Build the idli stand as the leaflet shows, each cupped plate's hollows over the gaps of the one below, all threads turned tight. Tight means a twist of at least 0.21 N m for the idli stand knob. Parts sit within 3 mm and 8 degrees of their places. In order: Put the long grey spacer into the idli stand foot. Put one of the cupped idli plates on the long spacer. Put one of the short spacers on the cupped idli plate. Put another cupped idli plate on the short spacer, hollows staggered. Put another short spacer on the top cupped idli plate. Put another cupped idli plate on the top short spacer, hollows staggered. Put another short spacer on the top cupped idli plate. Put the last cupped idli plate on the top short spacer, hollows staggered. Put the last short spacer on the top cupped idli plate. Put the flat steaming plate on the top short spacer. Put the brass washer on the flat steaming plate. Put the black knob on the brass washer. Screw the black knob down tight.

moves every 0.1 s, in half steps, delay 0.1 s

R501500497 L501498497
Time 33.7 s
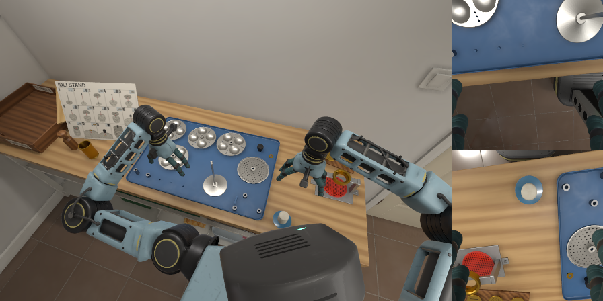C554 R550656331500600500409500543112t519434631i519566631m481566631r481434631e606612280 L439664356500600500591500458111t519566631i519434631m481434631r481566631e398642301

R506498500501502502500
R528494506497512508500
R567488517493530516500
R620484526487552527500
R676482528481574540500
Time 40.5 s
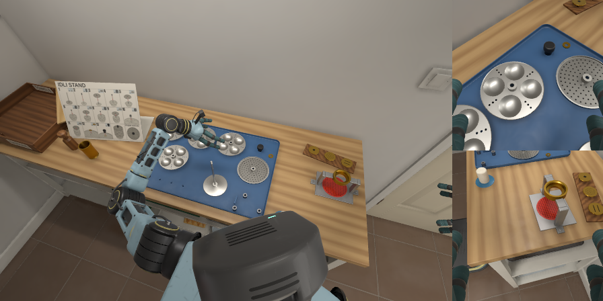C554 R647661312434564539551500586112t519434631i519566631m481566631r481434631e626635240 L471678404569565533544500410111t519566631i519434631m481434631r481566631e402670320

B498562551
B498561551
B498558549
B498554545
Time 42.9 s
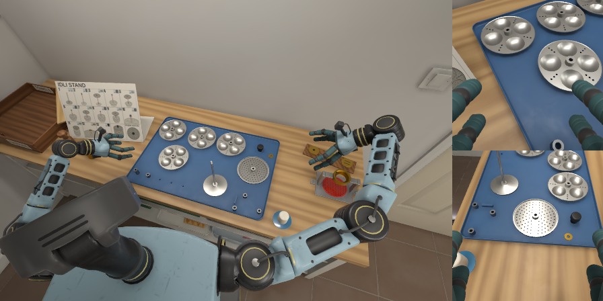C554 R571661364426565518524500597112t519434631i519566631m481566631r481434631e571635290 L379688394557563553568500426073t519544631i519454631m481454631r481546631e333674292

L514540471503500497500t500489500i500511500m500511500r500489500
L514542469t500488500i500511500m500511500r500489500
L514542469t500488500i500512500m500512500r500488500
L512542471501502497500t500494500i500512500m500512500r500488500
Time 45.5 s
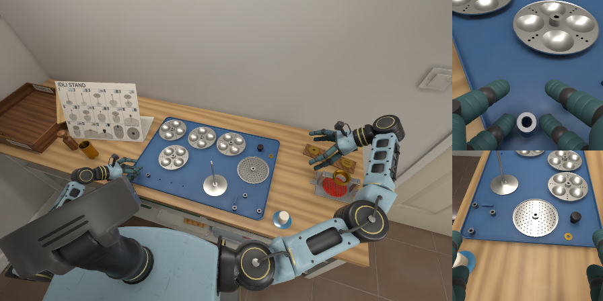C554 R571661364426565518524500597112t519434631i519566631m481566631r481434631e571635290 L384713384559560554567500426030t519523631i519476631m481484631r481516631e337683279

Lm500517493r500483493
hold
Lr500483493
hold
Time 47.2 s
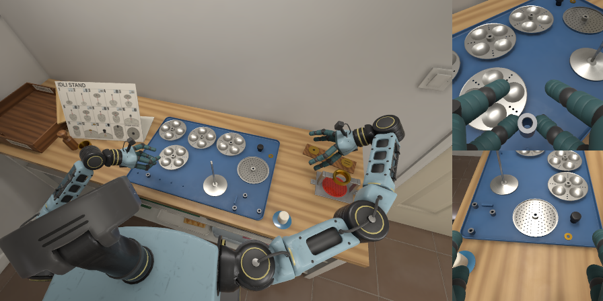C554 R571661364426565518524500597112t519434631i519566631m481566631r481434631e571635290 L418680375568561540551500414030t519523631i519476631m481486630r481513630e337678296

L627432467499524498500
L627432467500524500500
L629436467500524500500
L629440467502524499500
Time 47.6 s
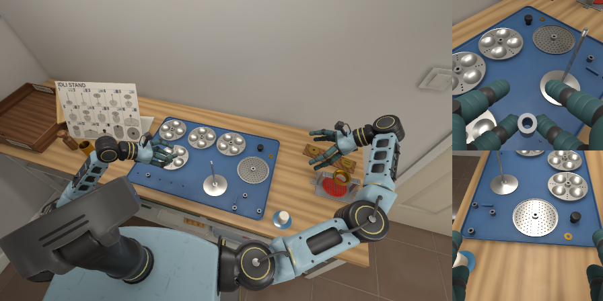C554 R571661364426565518524500597112t519434631i519566631m481566631r481434631e571635290 L442668370574561530537500407030t519523631i519476631m481486630r481513630e351678315

L631448466501524497500
L627458467501524497500
L613474471499520498500
L591488475499516498500
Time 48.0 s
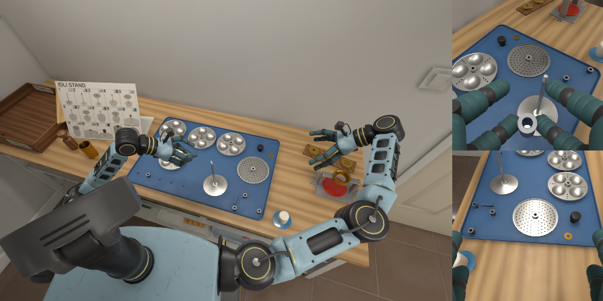C554 R571661364426565518524500597112t519434631i519566631m481566631r481434631e571635290 L460661365577561521526500404030t519523631i519476631m481486630r481513630e363676325

L557496482
hold
L509500494502502499500
hold
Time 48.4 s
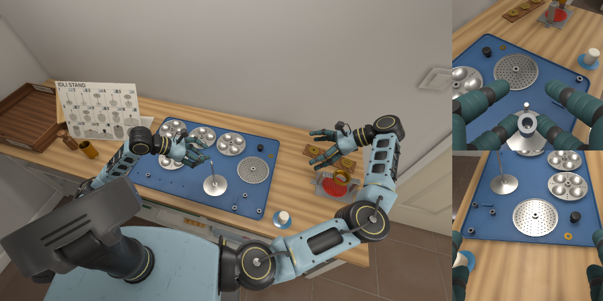C554 R571661364426565518524500597112t519434631i519566631m481566631r481434631e571635290 L470661362578560517521500402030t519523631i519476631m481486630r481513630e372675330

hold
hold
L511498502
L526498505
L535498508
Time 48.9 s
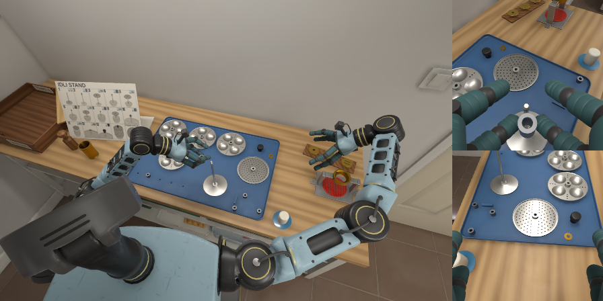C554 R571661364426565518524500597112t519434631i519566631m481566631r481434631e571635290 L471661362578560517521500402030t519523631i519476631m481486630r481513630e374675331

L538500509
L530506505
L519514503
L509520501
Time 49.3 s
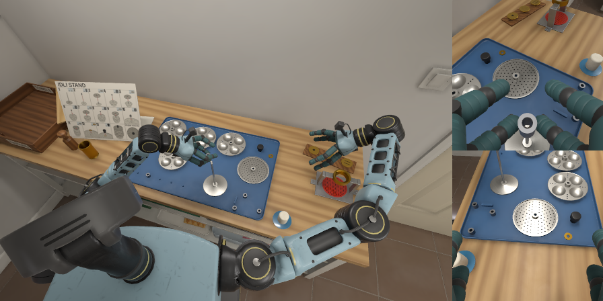C554 R571661364426565518524500597112t519434631i519566631m481566631r481434631e571635290 L477661364578561517521500402030t519523631i519476631m481486630r481513630e378674332

L502524499
L499532498
L499544496
L499568498
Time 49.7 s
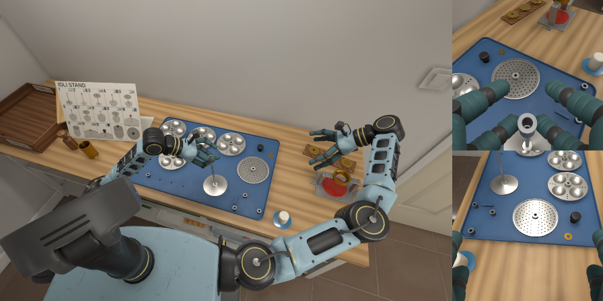C554 R571661364426565518524500597112t519434631i519566631m481566631r481434631e571635290 L478666364578560517521500402030t519523631i519476631m481486630r481513630e377677330

L497592499
L497610499
L497620497
L499624496
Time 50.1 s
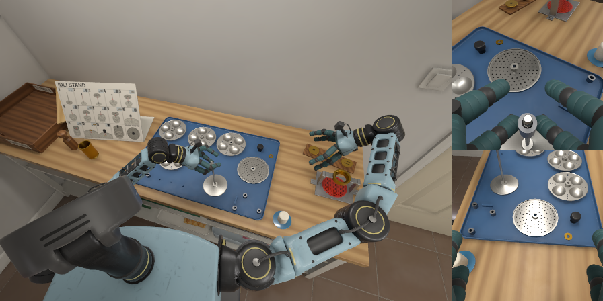C554 R571661364426565518524500597112t519434631i519566631m481566631r481434631e571635290 L478679364578560517521500402030t519523631i519476631m481486630r481514630e375682325

L497622497
L497612497
L497594497
L497572497
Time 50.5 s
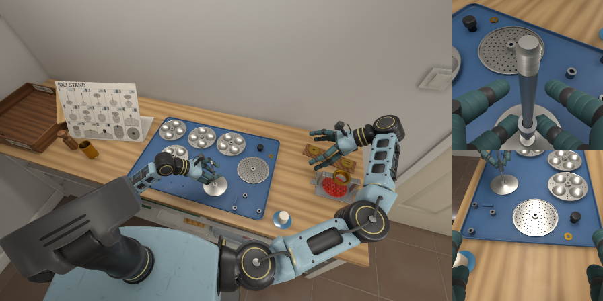C554 R571661364426565518524500597112t519434631i519566631m481566631r481434631e571635290 L478701364578560517521500402030t519523631i519476631m481486630r481514630e372690316

L497552497
L497530497
hold
hold
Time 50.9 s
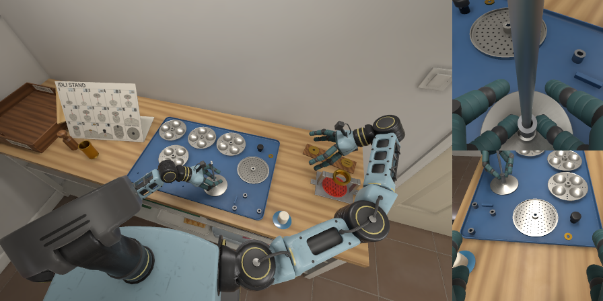C554 R571661364426565518524500597112t519434631i519566631m481566631r481434631e571635290 L478710364578560517521500402030t519523631i519476631m481486630r481514630e372691314

L499500498
hold
hold
Lm500490499r500510499
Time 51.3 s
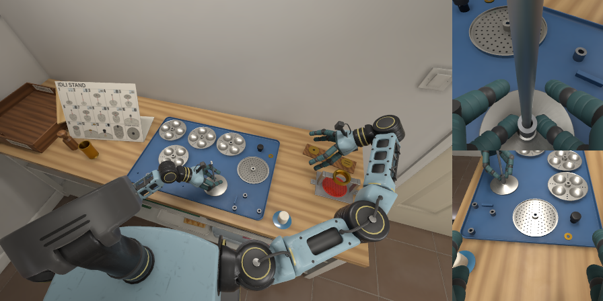C554 R571661364426565518524500597112t519434631i519566631m481566631r481434631e571635290 L478710364578560517521500402030t519523631i519476631m481486630r481514630e372692314

Lm500492498r500508498
hold
Lm500491500r500509500
Lm500495502r500505502
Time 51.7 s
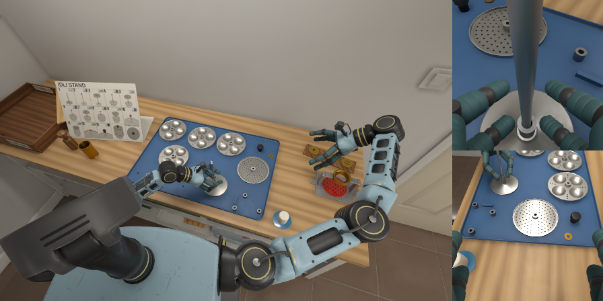C554 R571661364426565518524500597112t519434631i519566631m481566631r481434631e571635290 L478710364578560517521500402030t519523631i519476631m481480629r481520629e372692314

Lm500498502r500503502
Lr500500502
Lm500501501r500499501
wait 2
L476486492t500502500i500499500m500499500r500501500
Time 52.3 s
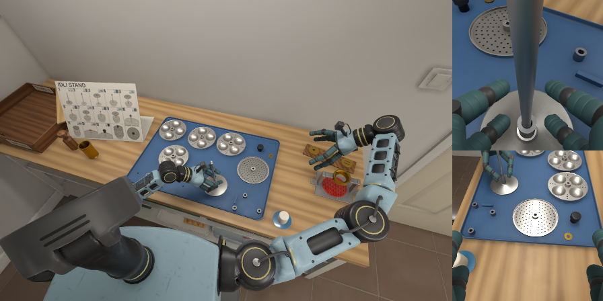C554 R571661364426565518524500597112t519434631i519566631m481566631r481434631e571635290 L478710364578560517521500402030t519523631i519476631m481476631r481524631e372692314

L451470491500498500500
L425454506500490500500
L415444531500478500500i500499500
L427450572500460500500e471482507
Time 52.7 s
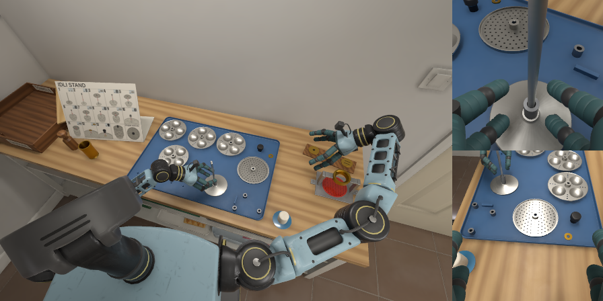C554 R571661364426565518524500597112t519434631i519566631m481566631r481434631e571635290 L469704365577560521526500403033t519525631i519476631m481475631r481525631e364690313

L450460608500446500500
L471476634500436500500
L481484645499430498500
L485494648502428499500
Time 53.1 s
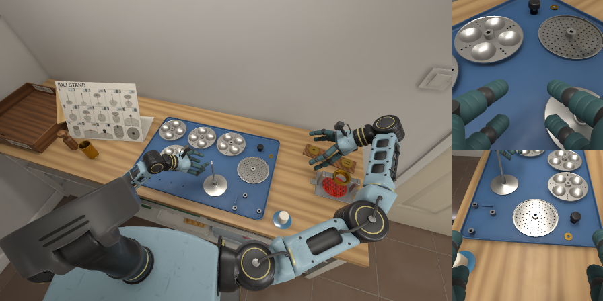C554 R571661364426565518524500597112t519434631i519566631m481566631r481434631e571635290 L462699383568561541552500414033t519525631i519475631m481475631r481525631e365688315

L485500648502428499500
L487506647502428499500
L487510647502428499500e606472545
L489514642503430501500e609458548
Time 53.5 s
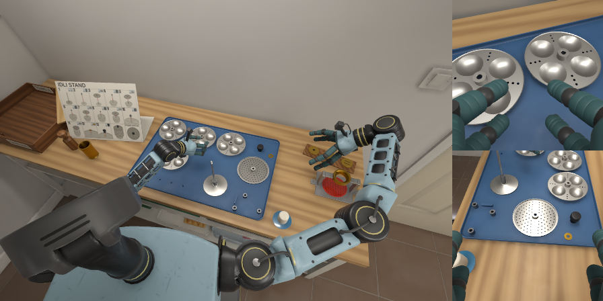C554 R571661364426565518524500597112t519434631i519566631m481566631r481434631e571635290 L460700412544561566584499446033t519525631i519475631m481475631r481525631e384687323

L490516633503434501500e609442548
L491516609503444501500
L493512582503458501500
L497506546503474501500
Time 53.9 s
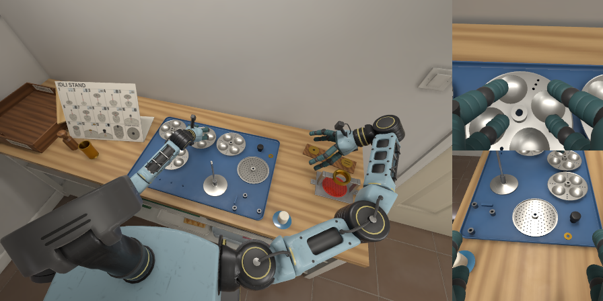C554 R571661364426565518524500597112t519434631i519566631m481566631r481434631e572635290 L458703431521561576596499474033t519525631i519475631m481475631r481525631e397680329

L497502520
hold
hold
hold
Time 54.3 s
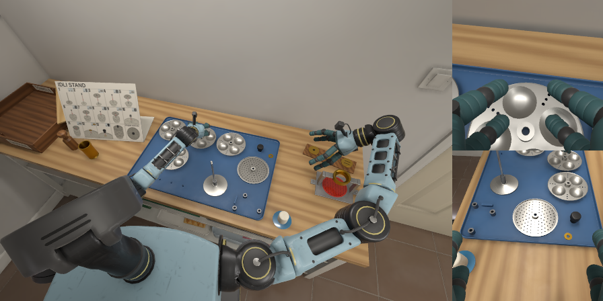C554 R571661364426565518524500597112t519434631i519566631m481566631r481434631e572635289 L458703435515560578598500482033t519525631i519475631m481475631r481525631e403675331

hold
L499514496
L497530497
L497542497
L497542499
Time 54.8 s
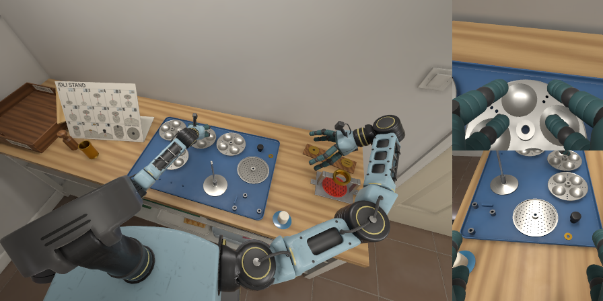C554 R571661364426565518524500597112t519434631i519566631m481566631r481434631e572635290 L458707435515560578598500482033t519525631i519475631m481475631r481525631e404675330

L497538497
L497532497
L497522497
hold
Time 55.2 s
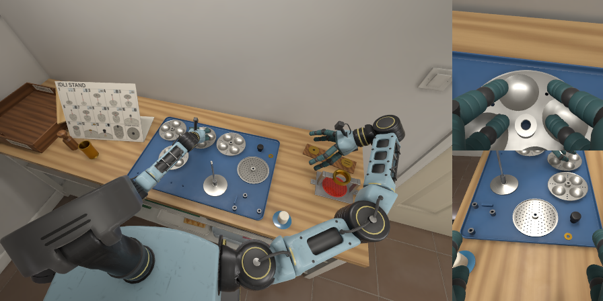C554 R571661364426565518524500597112t519434631i519566631m481566631r481434631e572635290 L458713436515560578598500482033t519525631i519475631m481475631r481525631e405676330

L499502496
hold
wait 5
L497496497m500508502r500491502
Lm500516497r500484496
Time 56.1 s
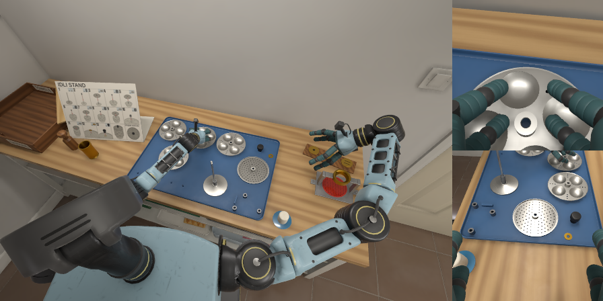C554 R571661364426565518524500597112t519434631i519566631m481566631r481434631e572635290 L458714435515560578598500482033t519525631i519475631m481476631r481524632e405676330

L497498497m500516496r500483496
Lm500518494r500482494
Lm500517493r500483493
Lm500517493
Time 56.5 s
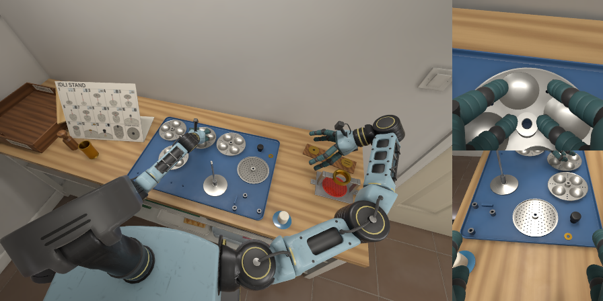C554 R571661364426565518524500597112t519434631i519566631m481566631r481434631e572635290 L458714435515560578598500482033t519525631i519475631m481484631r481516631e405676329

hold
hold
hold
L497472497
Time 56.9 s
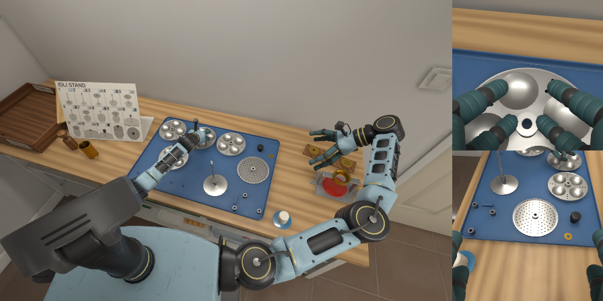C554 R571661364426565518524500597112t519434631i519566631m481566631r481434631e572635290 L458714435515560578598500482033t519525631i519475631m481484631r481515631e405676329

L497442497
L500404494500504500500
L499378487500510500500e476484516
L503364475500522500500e463484516
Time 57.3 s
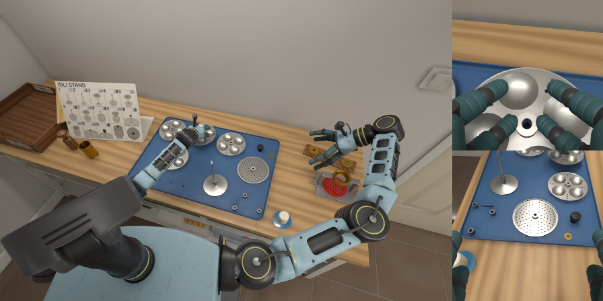C554 R571661364426565518524500597112t519434631i519566631m481566631r481434631e572635290 L458704435516560578598500480033t519525631i519475631m481484631r481515631e404676330

L508360460502536499500e455486518
L511368446500550500500e450488515
L516380436500562500500e449488513
L517398429500568500500e453486512
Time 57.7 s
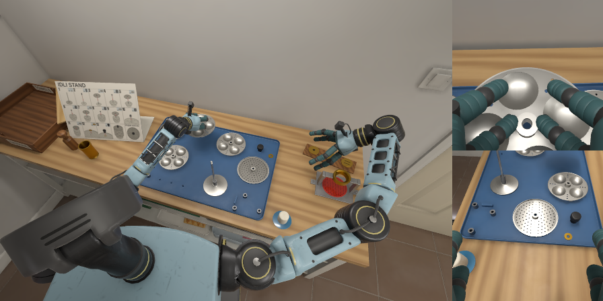C554 R571661364426565518524500597112t519434631i519566631m481566631r481434631e572635290 L460682429531560573592500461033t519525631i519475631m481484630r481515631e396674333

L519414424502572499500
L520432419502572499500
L520446415500574500500
L521458412500574500500
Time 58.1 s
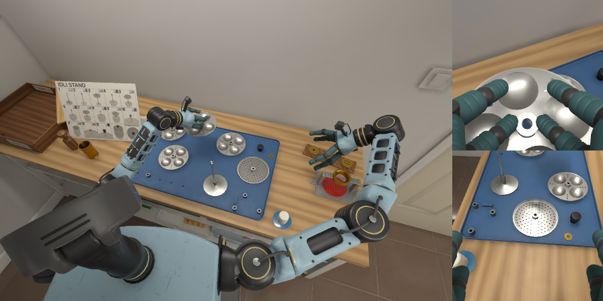C554 R571661364426565518524500597112t519434631i519566631m481566631r481434631e572635290 L464668416557560556570500428033t519525631i519475631m481484630r481515631e389673334

L523466410500574500500
L524474407499574498500
L524480402499574498500
L523488401499574498500
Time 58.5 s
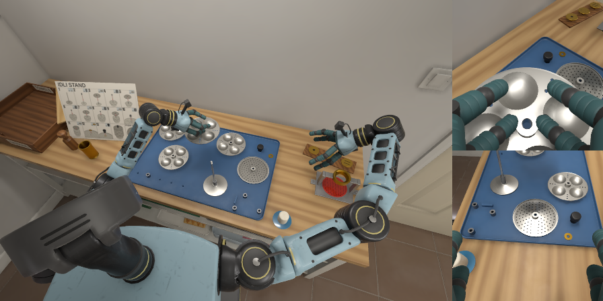C554 R571661364426565518524500597112t519434631i519566631m481566631r481434631e572635290 L468663400575560528535500406033t519525631i519475631m481484630r481515631e386672335

L525492400500574500500
L526496397500574500500
L528500397500574500500
L526502397497572499500
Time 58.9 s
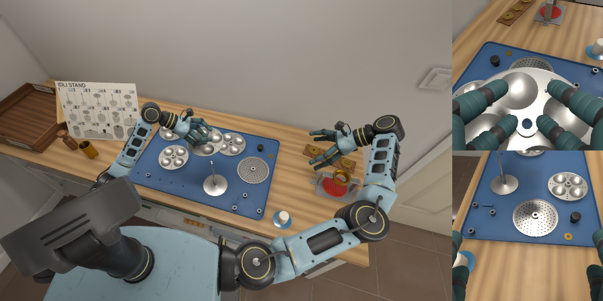C554 R571661364426565518524500597112t519434631i519566631m481566631r481434631e572635290 L472662383580561496494501400033t519525631i519475631m481484630r481515631e388671335

L525504400497570499500
L521502412497560499500
L515502430500548500500
L508500456500532500500
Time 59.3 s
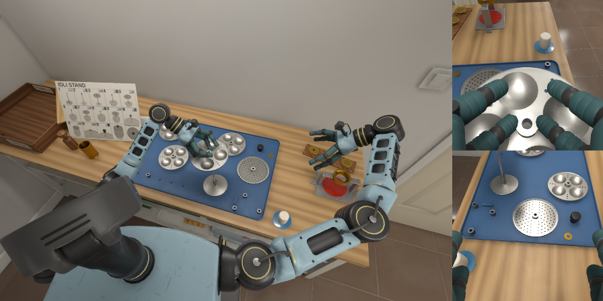C554 R571661364426565518524500597112t519434631i519566631m481566631r481434631e571635290 L476663367573560467458500409033t519525631i519475631m481484630r481515631e393670335

L504500477
hold
hold
hold
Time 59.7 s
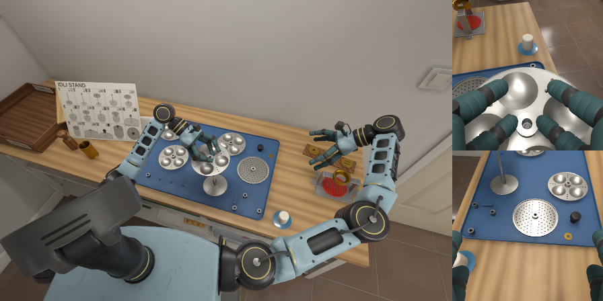C554 R571661364426565518524500597112t519434631i519566631m481566631r481434631e572635290 L477663363569560459449500414033t519525631i519475631m481484630r481515631e395669336

L500506496
L502514493
L502522493
L500526496
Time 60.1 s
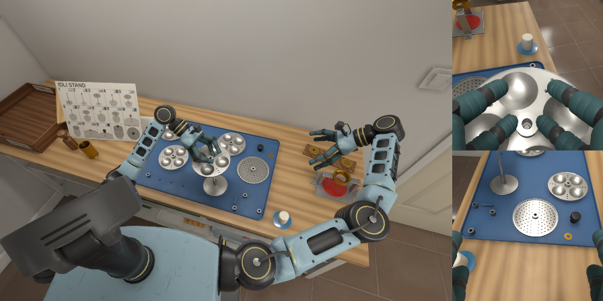C554 R571661364426565518524500597112t519434631i519566631m481566631r481434631e572635290 L478665363569560459449500414033t519525631i519475631m481484630r481515631e396670335

L499536498
L497550499500502500500
L497576499
L497600497500502500500
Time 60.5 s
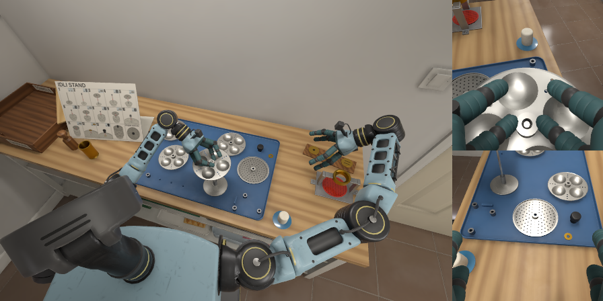C554 R571661364426565518524500597112t519434631i519566631m481566631r481434631e572635290 L478672363568560459448500414033t519525631i519475631m481484630r481515631e395672334

L497616497
L499622496500502500500
L497614497
L497600497503502501500
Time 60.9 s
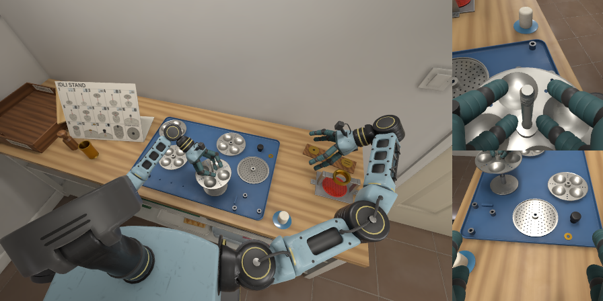C554 R571661364426565518524500597112t519434631i519566631m481566631r481434631e571635290 L478691363568560458447500415033t519525631i519475631m481484630r481515631e394679329

L497576497
L497554497
L497530497
L497514499500500500500
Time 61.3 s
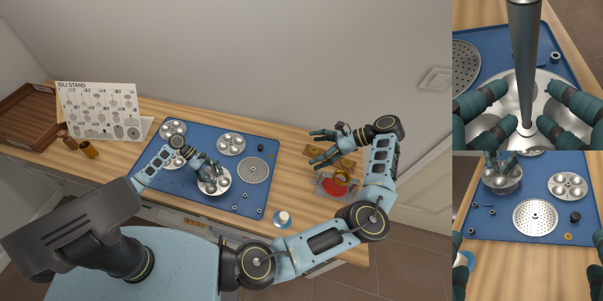C554 R571661364426565518524500597112t519434631i519566631m481566631r481434631e571635290 L478704362568560458447500415033t519525631i519475631m481484630r481515631e393683326

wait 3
L499498496
hold
Lm500489500r500511500
Lm500490499r500509499
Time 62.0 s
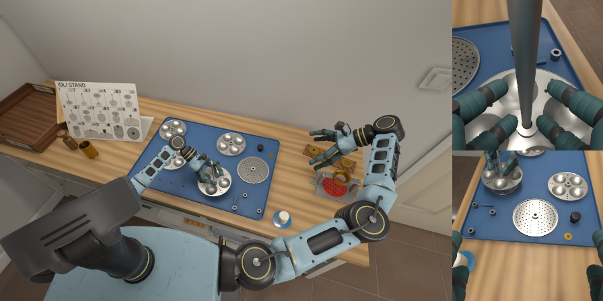C554 R571661364426565518524500597112t519434631i519566631m481566631r481434631e571635290 L478705362568560458447500415033t519525631i519475631m481484630r481515631e393683326

Lr500508498
Lm500492500r500509500
Lm500497501r500504501
Lm500500501r500502501
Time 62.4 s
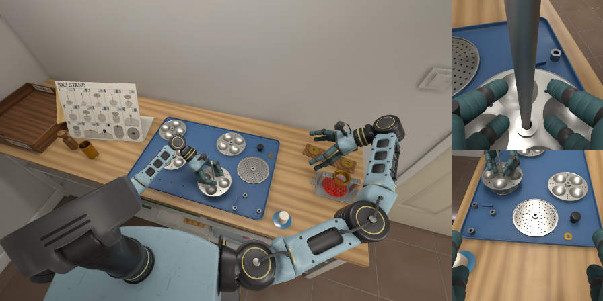C554 R571661364426565518524500597112t519434631i519566631m481566631r481434631e571635290 L478705362568560458447500415033t519525631i519475631m481474630r481524629e393683326

Lr500499501
hold
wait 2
L480486510t500498499i500504499m500502500r500498500
L457472523t500493498i500511497m500509498r500491498
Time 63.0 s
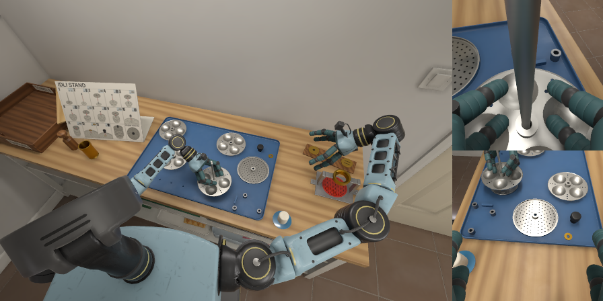C554 R571661364426565518524500597112t519434631i519566631m481566631r481434631e571635290 L477704363567560458447500415033t519524631i519476631m481474631r481526631e393683326

L426460535500494500500t500497500i500505499m500503500r500496500
L400454541500488500500t500493498i500510497m500510497r500490497
L376460536501476502500t500503501i500495501m500498501r500502501
L363472528501464502500e394514471
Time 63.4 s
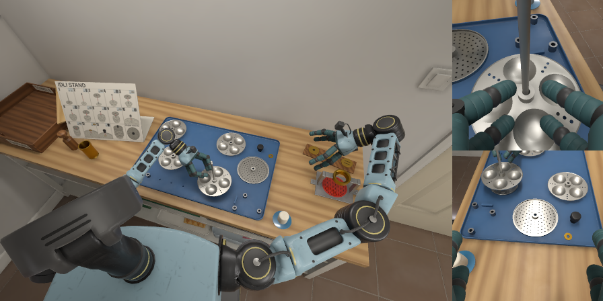C554 R571661364426565518524500597112t519434631i519566631m481566631r481434631e571635290 L466698369569560461450500413018t519519630i519484629m481481629r481518630e388682328

L355486518501454504500e383524449
L352498513501448504500
L353510508500446504500
L353518508500444504500r500501500
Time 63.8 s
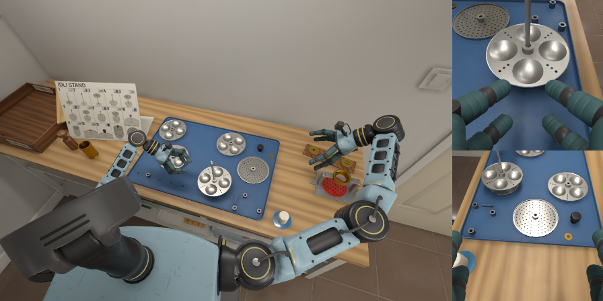C554 R571661364426565518524500597112t519434631i519566631m481566631r481434631e571635290 L439697374577562484479500402029t519523631i519477631m481478631r481522631e365686317

L355526507500444504500
L355530509500444504500
L360534510500446504500
L368534509500450504500
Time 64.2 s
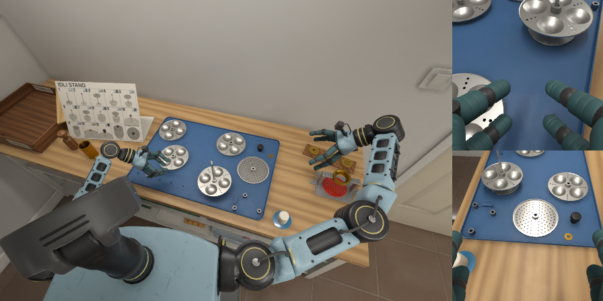C554 R571661364426565518523500597112t519434631i519566631m481566631r481434631e571635290 L418701376577564506508500400030t519523631i519477631m481477631r481523631e353688305

L389530507500458504500
L413524504499466503500
L447516501
L472508500501490502500
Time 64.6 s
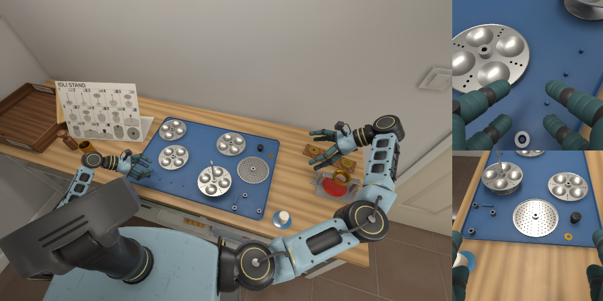C554 R571661364426565518524500597112t519434631i519566631m481566631r481434631e571635290 L400705378572565523531500405030t519523631i519477631m481477631r481523631e344687293

L489502500501496502500
hold
hold
L499500498
hold
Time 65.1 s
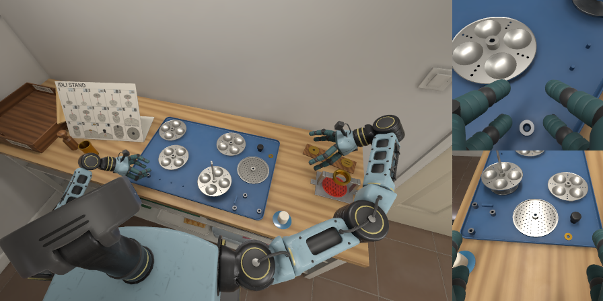C554 R571661364426565518524500597112t519434631i519566631m481566631r481434631e571635290 L398706378571566526534500406030t519523631i519477631m481477631r481523631e343687291

hold
L500502500
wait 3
L499514498
L499530498
